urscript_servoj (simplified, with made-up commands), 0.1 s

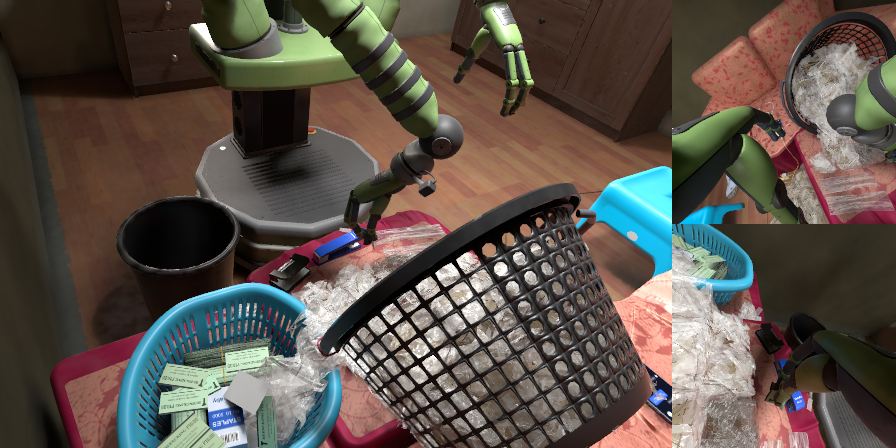R joints -1 71 17 77 124 -81 -6, 633 -137 523, 4 6 -100, -56 -82 -8, 0, tips 12 36 147, 20 47 140, 6 48 141. L joints -31 27 -12 113 -69 25 76, 617 81 795, 0 0 -100, -100 0 0, 118, tips 15 27 141, 23 -110 144, 6 -110 144. Torso joints 255. Camera 1186 -609 1150, -63 43 -64, 50 86 10
right: servoj([-0.0167, 1.2333, 0.2996, 1.3522, 2.1659, -1.4164, -0.1067])
right: rq_move(255)
right: set_thumb([0.012, 0.036, 0.147])
right: set_index([0.020, 0.047, 0.140])
right: set_middle([0.006, 0.048, 0.141])
left: servoj([-0.5426, 0.4707, -0.2016, 1.9798, -1.2076, 0.4417, 1.3271])
left: rq_move(0)
left: set_thumb([0.015, 0.027, 0.141])
left: set_index([0.023, -0.110, 0.144])
left: set_middle([0.006, -0.110, 0.144])
set_torso([0.255])

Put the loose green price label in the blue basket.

right: servoj([0.0190, 1.1881, 0.2944, 1.3755, 2.1580, -1.4182, -0.1443])
right: set_thumb([0.018, 0.072, 0.138])
right: set_index([0.019, 0.031, 0.133])
right: set_middle([0.006, 0.041, 0.138])
left: servoj([-0.5429, 0.4711, -0.2023, 1.9799, -1.2088, 0.4414, 1.3282])
